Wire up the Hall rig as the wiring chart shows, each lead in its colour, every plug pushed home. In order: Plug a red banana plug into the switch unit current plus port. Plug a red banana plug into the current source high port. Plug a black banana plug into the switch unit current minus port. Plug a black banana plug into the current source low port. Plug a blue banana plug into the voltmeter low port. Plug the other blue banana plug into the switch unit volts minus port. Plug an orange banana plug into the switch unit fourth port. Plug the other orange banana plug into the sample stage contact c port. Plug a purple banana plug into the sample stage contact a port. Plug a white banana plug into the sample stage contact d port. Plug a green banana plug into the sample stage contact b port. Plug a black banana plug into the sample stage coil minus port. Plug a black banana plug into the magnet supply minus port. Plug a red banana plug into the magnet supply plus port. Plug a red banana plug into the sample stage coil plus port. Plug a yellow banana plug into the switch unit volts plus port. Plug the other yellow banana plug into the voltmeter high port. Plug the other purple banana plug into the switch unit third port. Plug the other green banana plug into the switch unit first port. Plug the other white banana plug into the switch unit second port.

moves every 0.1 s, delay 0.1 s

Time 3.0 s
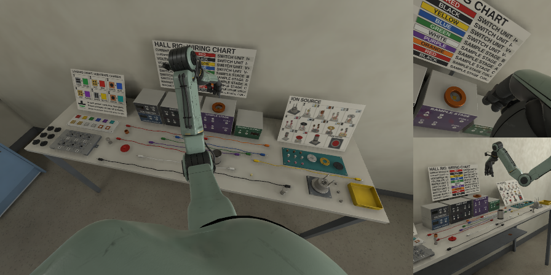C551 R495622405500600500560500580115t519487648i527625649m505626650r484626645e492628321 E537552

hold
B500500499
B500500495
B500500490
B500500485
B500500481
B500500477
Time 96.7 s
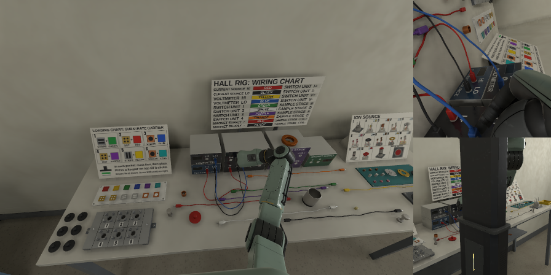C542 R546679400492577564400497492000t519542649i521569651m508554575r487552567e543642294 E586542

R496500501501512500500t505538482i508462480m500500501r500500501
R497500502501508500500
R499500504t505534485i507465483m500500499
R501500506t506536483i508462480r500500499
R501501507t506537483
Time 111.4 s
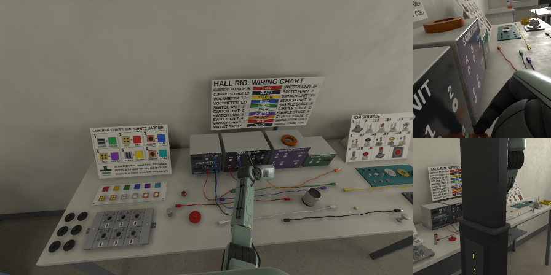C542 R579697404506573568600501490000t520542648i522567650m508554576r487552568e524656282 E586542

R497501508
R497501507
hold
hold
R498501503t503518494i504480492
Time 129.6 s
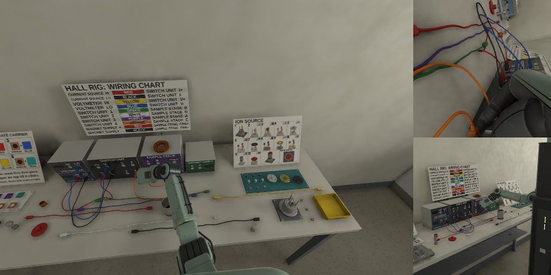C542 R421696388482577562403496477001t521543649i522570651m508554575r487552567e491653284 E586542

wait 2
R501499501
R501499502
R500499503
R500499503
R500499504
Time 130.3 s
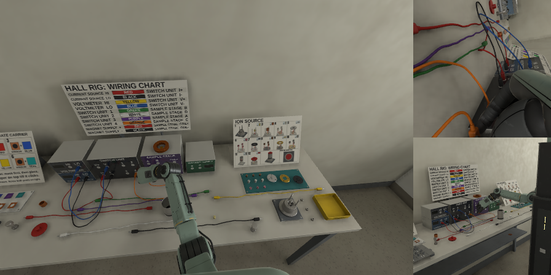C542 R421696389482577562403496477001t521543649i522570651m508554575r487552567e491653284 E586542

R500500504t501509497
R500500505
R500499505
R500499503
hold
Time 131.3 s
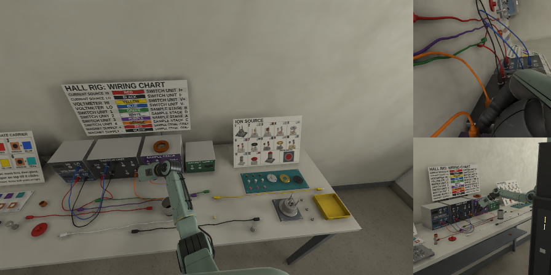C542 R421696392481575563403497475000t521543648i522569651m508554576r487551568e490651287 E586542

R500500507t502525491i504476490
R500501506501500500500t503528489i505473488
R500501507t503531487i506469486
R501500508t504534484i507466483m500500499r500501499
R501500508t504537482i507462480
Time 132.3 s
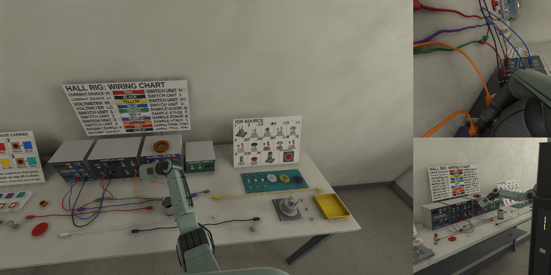C542 R421696395480574564404497474000t521545648i522570651m508554575r487552567e490649290 E586542

R500500500500500500500t500510497i501489497
Rt500500499i500501500
R501498500t501500500
R501488496t500499500
R502477490t500499500i500499499
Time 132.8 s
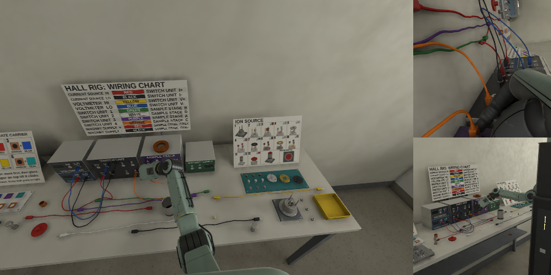C542 R421695394480574564404497474001t521543648i522573651m508554575r487552567e490650289 E586542

R507467484500501500500t500497500i500501499
R513461480500503500500t499493500i499506499m500499506r500498505
R523462481500506500500i499506500m500499505r500496508
R534469483499509500500t499495500m500499509r500497508
R542476486499511500500m500500505r500499507
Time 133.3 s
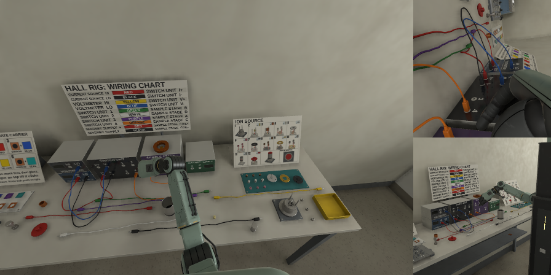C542 R429677385484574566402497480009t520537648i521577650m508553580r487549573e494655281 E586542

R547481489499513499500m499501505
R549485490499515499500m499500503r500500503
R549486490499516500500m500500503
R549486490500516500500m500500502
R550486490500516499500m500500502
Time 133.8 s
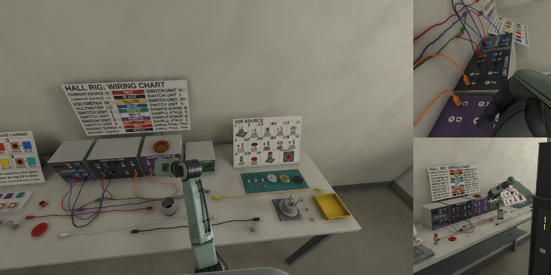C542 R456667379501574567400496506011t520535648i521578650m508553588r487548579e502662270 E586542

R550488490499516499500
R550489491499517500500
R551490491499516500500
R551491491499516499500
R551494491499516499500
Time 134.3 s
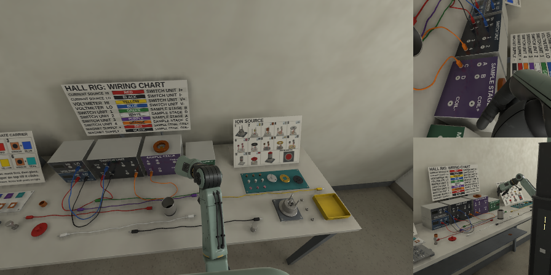C542 R484660374520575563406496535011t520535648i521578650m508553589r487548580e508665262 E586542

R550495491500515499500
R544497492500512499500
R536499493500510500500t500500501
R521499496499506500500
R507500499
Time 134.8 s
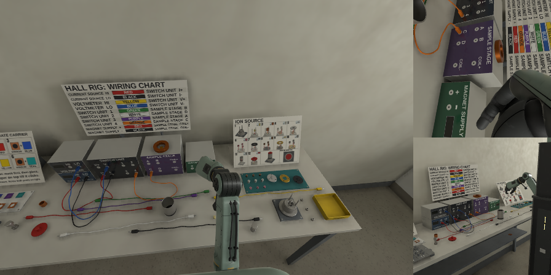C542 R507658369533575557416496555011t520535649i521578650m508553589r487548580e512667257 E586542

R501500501500501499500
hold
hold
R500500499 B496500500
B488500500
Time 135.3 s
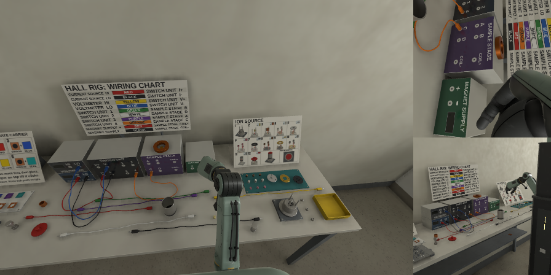C542 R508658369534575556417497555011t520535649i521578650m508553589r487548580e513667257 E586542

B478500501
B469500501
B461500501
B454500502
B449500502
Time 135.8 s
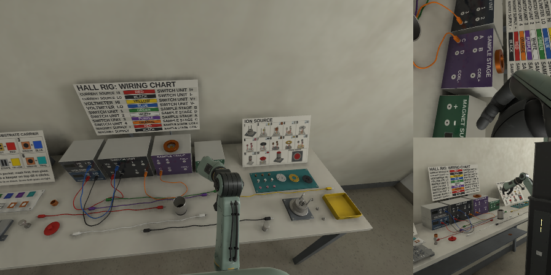C542 R508658369534575556417497555011t520535649i521578650m508553589r487548580e512667257 E586542

B444500502
B441500502
B440500502
B440500502
B442500502
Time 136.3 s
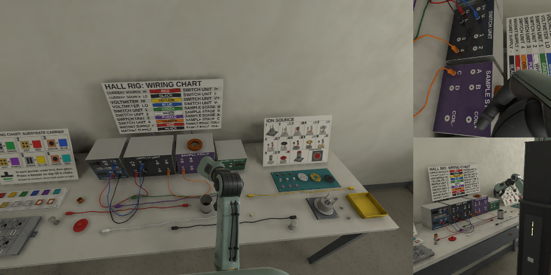C542 R508658369535575556417497556011t520535649i521578650m508553589r487548580e516667257 E586542

B445500502
B449500502
B455500502
B463500502
B471500501
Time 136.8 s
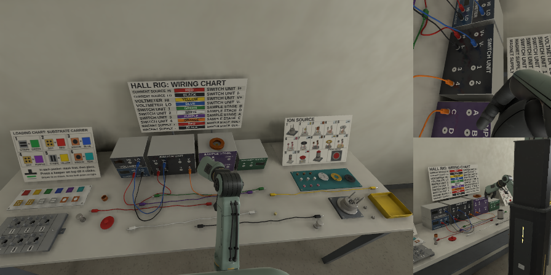C542 R508658369535575556417497556011t520535649i521578650m508553589r487548580e516667257 E586542

B480500500
B490500500
hold
hold
hold
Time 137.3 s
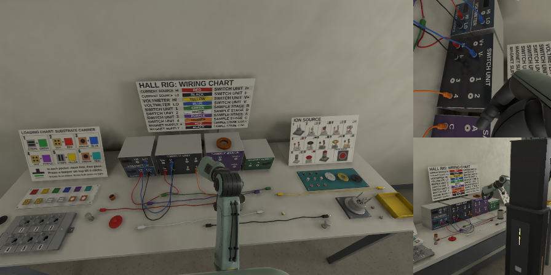C542 R508658369535575556417497556011t520535649i521578650m508553589r487548580e513667257 E586542

hold
hold
hold
hold
R510506501500503500500
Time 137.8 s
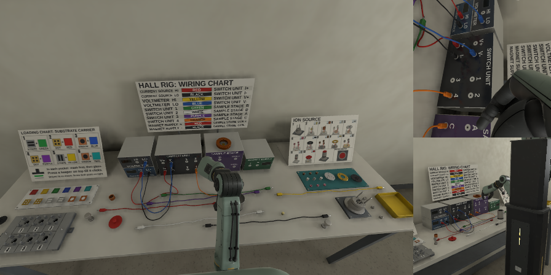C542 R508658369535575556417497556011t520535649i521578650m508553589r487548580e513667257 E586542

R519512501500506500500
R527518501500510500500
R534521502500513500500
R539523503500515500500
R541523504500516500500
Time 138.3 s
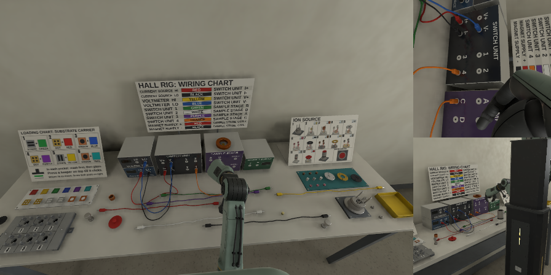C542 R522667370543576549428497569011t520535649i521578650m508553589r487548580e514668253 E586542

R541521504500516500500
R540520503500517500500
R540518503500517500500
R541517504500517500500
R542515504500517500500
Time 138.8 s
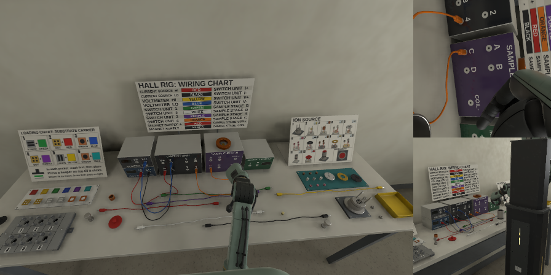C542 R545678371555577533452497588011t520535649i521578650m508553589r487548580e515668251 E586542

R542515504500516499500
R537520503500514499500
R529525502501511500500
R517525502501506500500
R507521501
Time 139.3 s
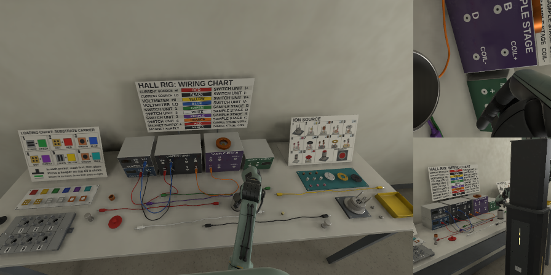C542 R565689372561577518476496597011t520535649i521578650m508553589r487548580e518667254 E586542

R501513500500501499500
hold
hold
hold
R501510499500495500500
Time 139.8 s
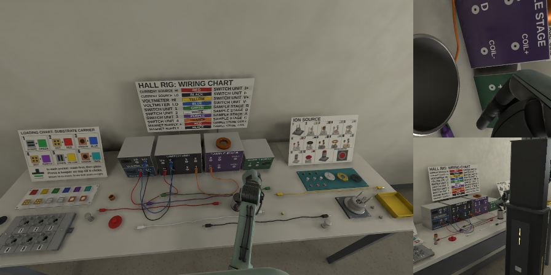C542 R565694372562577517477497597011t520535649i521578650m508553589r487548580e518668253 E586542

R502521498500492500500
R502525498501493500500
R501522499501496500500
R500516500
R500511500
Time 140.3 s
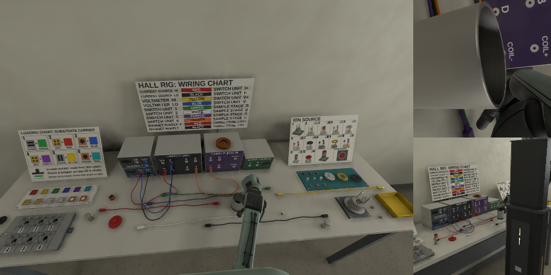C542 R566705372560577523468496595011t520535649i521578650m508553589r487548580e518668250 E586542

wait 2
R500502499
Rt502499500i500499500
Rt502502500i500497500
Rt501505500i500494500
Ri500494500
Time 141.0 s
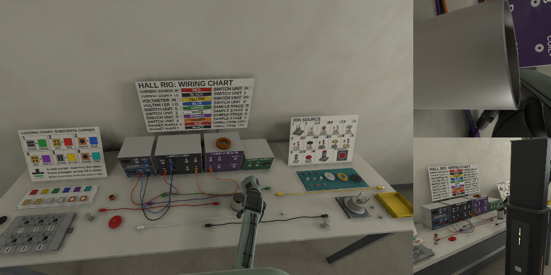C542 R566706372560576524468496595008t518537649i521576651m508553589r487548580e518668250 E586542

Rt502506500i501493500
Rt501505500i501492500
Rt501505500i501491499
Rt501501500
Rt501509497i502487496m500500499r500500499
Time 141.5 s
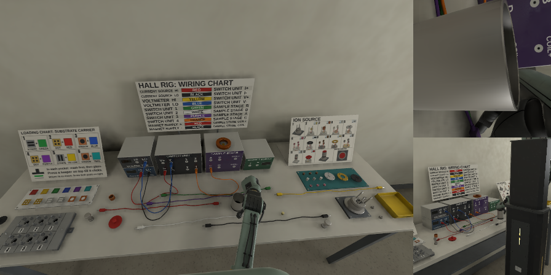C542 R566706372560576524468496595001t519542649i521571652m508553589r487548580e518668250 E586542

Rt502516495i503481494m500500496r500500496
Rt503521493i504477491
R501501499m500500496r500500496
R500495499m500500496r500500497
R499487499499499500500m500500496r500500497
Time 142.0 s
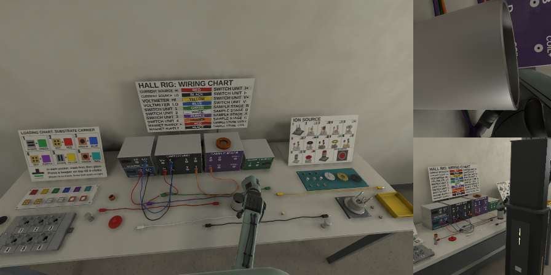C542 R566706372560576524468496595000t518542649i522568651m508553584r487548575e518668250 E586542

R501473501499498500500t503515496i503484495m500500496r500501497
R504462503500497500500t503510497i502489497m500500496r500501497
R508454505500496500500t503512497i502487496r500501497
R510449507500495500500t503515496i502485495m500500497r500501497
R512447508500494500500t503517495i503483494m500501497
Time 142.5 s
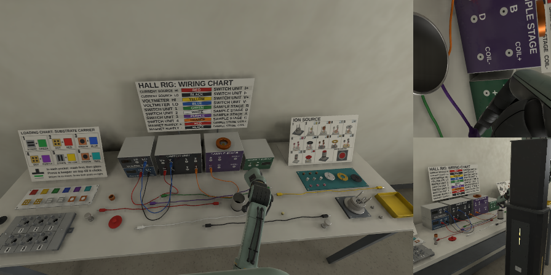C542 R568687373559576527462496593000t518541649i522568651m508553578r487550570e520667253 E586542

R513448508499494500500t503519494i503481493r500501498
R513447508499493501500t503520493i503480492r499502499
R513447509500492501500t504521493i503479492
R515448509500491500500
R515449509500490500500
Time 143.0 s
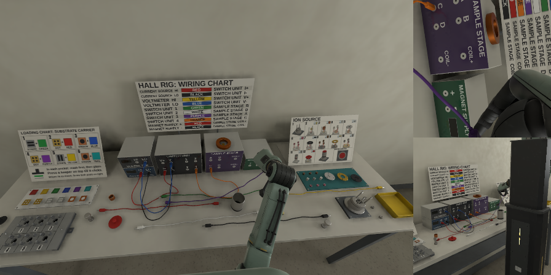C542 R574659378554576535450496586000t517542649i522567651m508554576r486552567e529662268 E586542

R513449510500488500500
R512451510499486500500
R508460509499483500500
R503472507500482501500
R496486505500482501500
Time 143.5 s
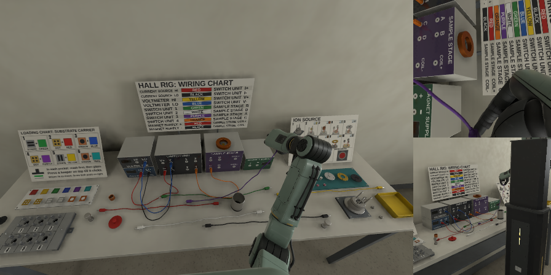C542 R580634384544576548428497570000t517542649i522567651m508554576r486552567e545648284 E586542

R490499503500482500500
R484511502500481500500
R478519501500481501500
R472527500500482501500
R467532500500482500500
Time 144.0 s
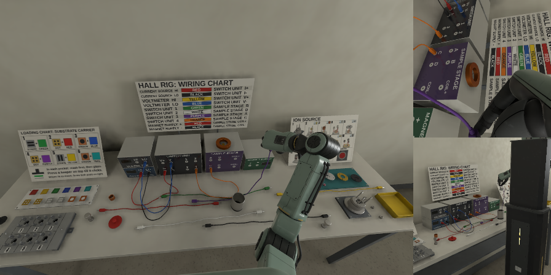C542 R570638386524576560409497541000t517542649i522567651m508554576r486552567e549645287 E586542

R462532500500483500500
R459531499500485501500
R456529500500486501500
R455527500499488500500
R454524501499489500500t504515496i502485495
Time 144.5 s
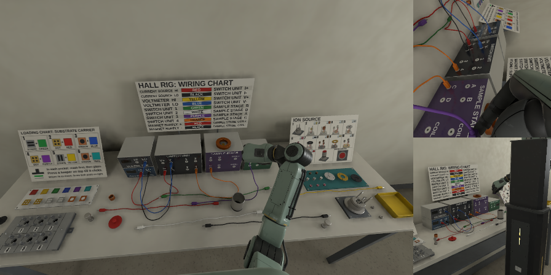C542 R545656386504576564401497510000t517542649i522567651m508554576r486552567e539651283 E586542

R453522502500490500500t504514496i502487495
R452520503500491500500t504512497i502488496
R451520503500492501500t503511497i502489497
R452520505500492501500t503513496i502487496
R455522508500493500500t503515496i502485495
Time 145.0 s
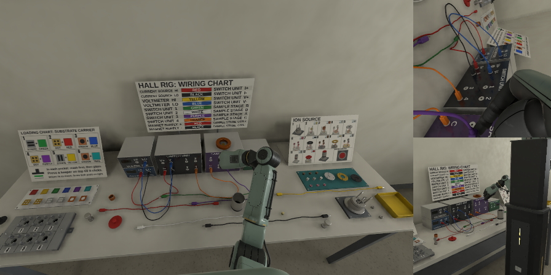C542 R518668388493577564400497494000t518542649i522568651m508554576r486552567e528655282 E586542

R464523511500495500500t503517495i502483494
R475522513500497501500t504519494i503482493
R487517512t504521493i503480492
R496511509501499500500
R500505505
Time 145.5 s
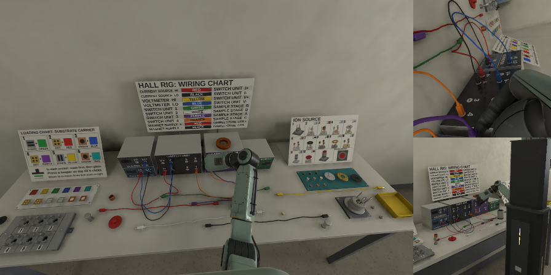C542 R506678393490577563401496488000t517542649i522567651m508554576r486552567e524655284 E586542

Rt504519494i503483494
Rt504513496i502488496
Rt504511497i502490497
hold
Rt503512497
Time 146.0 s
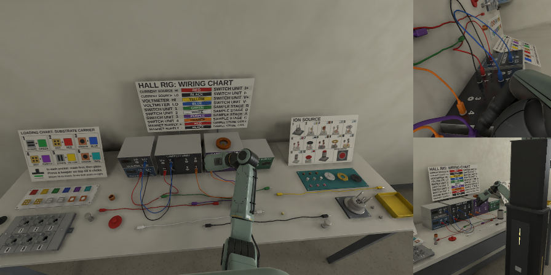C542 R506679394490576564401497488001t518541649i522568651m508554576r486552567e524654285 E586542

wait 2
R501500501
R501500502
R501500502
R501499502
R501499504
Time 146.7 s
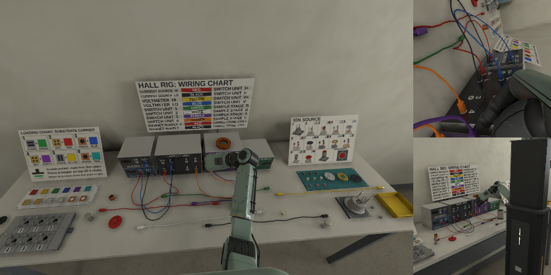C542 R506679395489576564401497488001t518541649i522568651m508554576r486552567e524654285 E586542

R500499505
R499500505
R499500505
hold
hold
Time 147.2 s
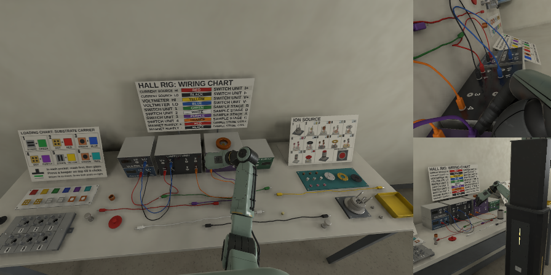C542 R506679398489576564401497488001t518541649i522568651m508554576r486552567e524652287 E586542

Rt502514496i501487496
Rt502512497i501489497
hold
R500500501500501500500t503516495i503485495m500500501
R499500501500505500500t504524492i504477491m500500502r501499501
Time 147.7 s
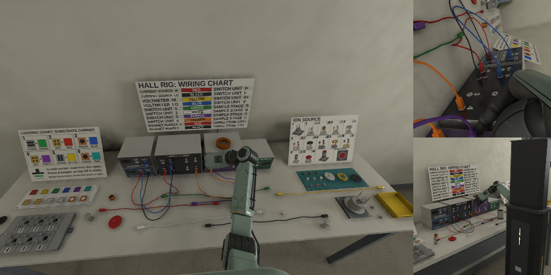C542 R506679398490576564401497488000t518541649i522568651m508554576r486552567e524652287 E586542

R497500501501508500500t505534486i506467484m500500501
R498500502t506538483i507464481
R500500504t507541480i508461479m500500499
R500501506r500501499
R500501508t508541481
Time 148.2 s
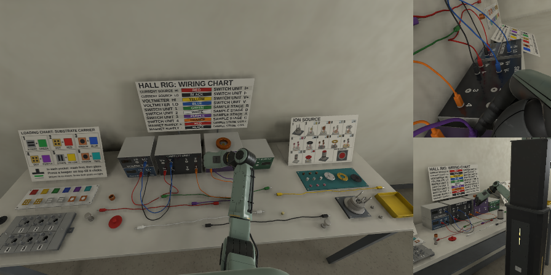C542 R505679398494576565400497495000t517542649i522566651m508554577r487551568e523654286 E586542

R501500507
R501500508
R501501509500501500500
R502501510
R502501511
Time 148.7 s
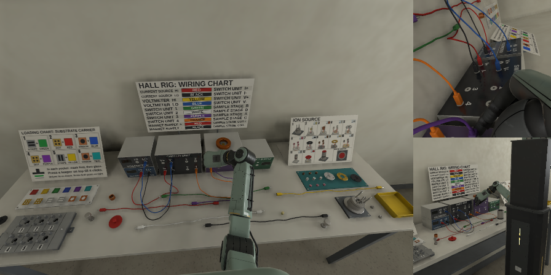C542 R505679400495577564400496496000t518542649i522566651m508554576r487552567e523653288 E586542

R502501511
hold
R502501508
hold
hold
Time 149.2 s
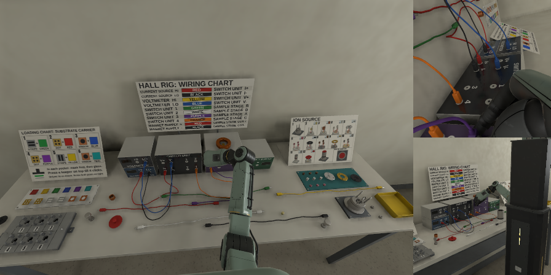C542 R505679401495577564400496496000t518542649i522567651m508554576r487552567e523652288 E586542

R501501504t503521493i503479492
R501500500500500500500t500501500i500499500
R501500500t500499500i500501500
R501498500
R501490494t500499499i500499499
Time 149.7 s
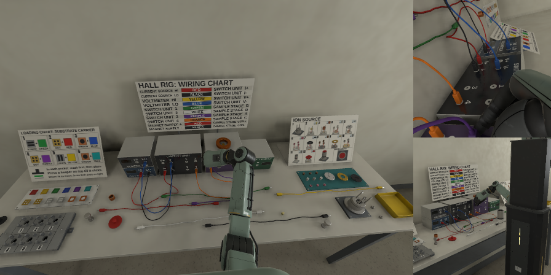C542 R505679400495577564400496496001t517541649i522569652m508554576r487552567e523653287 E586542

R503480487500501500500i500499499
R509478477500504500500t501496500i500504499m500500501r500500501
R515480469500507500500t501494500i499508499m500501504r500498505
R523489465500511500500t501493500i498510500m500499508r500499506
R529497466500515500500t501496500m500499505r500499506
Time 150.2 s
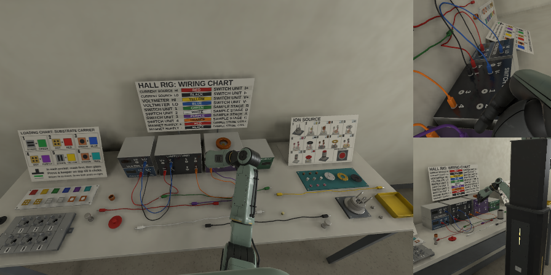C542 R510669389500576565400497504009t518536649i522574650m508554579r487551571e523659276 E586542

R531502469499518501500t501499500i499503500m500497506r500499506
R530502472499518500500m500498505r500498505
R529502474500518500500r500498504
R528503476500518500500m500501502r500499502
R527503476499518499500m500501502
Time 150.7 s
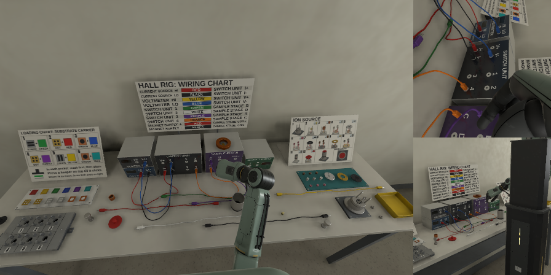C542 R526669374518576562406496533012t519534649i520579650m508551587r487549579e522665261 E586542

R527503476500518499500
R528505476500518500500
R528507476500518500500
R529509476500518499500
R529512475499518499500
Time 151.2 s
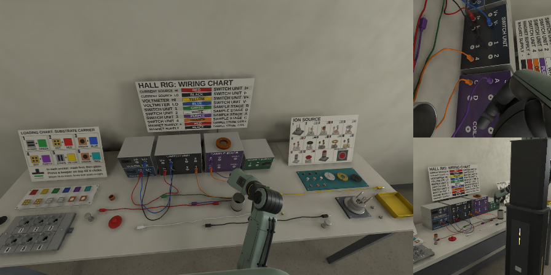C542 R542671361537577552422495562013t519534649i520579650m508552589r487548579e518669247 E586542

R530517475499518499500
R530523475500517499500
R526532478500515499500
R521537483500512499500
R513534489500507499500
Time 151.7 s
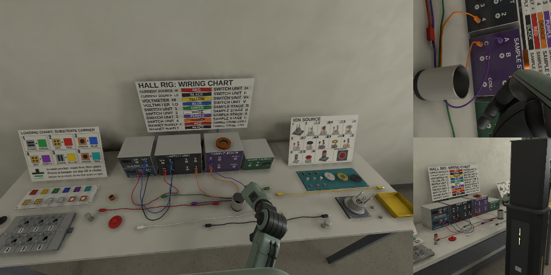C542 R559682347552577538445496584013t519534649i520579650m508552589r487548579e512670232 E586542

R505528495
R501516498500501500500
hold
R500500500
hold
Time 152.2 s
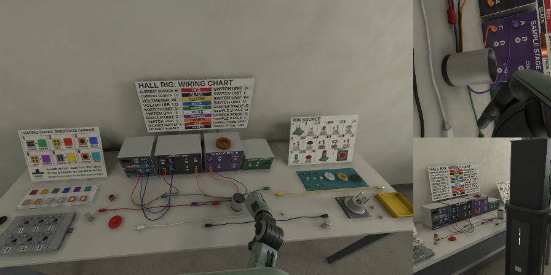C542 R562694344554577534451496587013t519534649i520579650m508552589r487548579e509670227 E586542

R500502501
R500511501499501499500
R499520501
R499524500500501500500
R500522500
